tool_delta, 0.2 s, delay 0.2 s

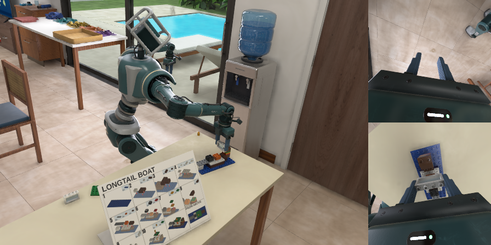R 249 861 1424, 0 100 0, 55 0 -84, 63. L -72 812 2405, -1 100 0, -54 0 -84, 41. Base. Camera 967, 3 46 89, 100 -6 0

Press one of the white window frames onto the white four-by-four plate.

R499500531500500500481 L500500500 B500500500
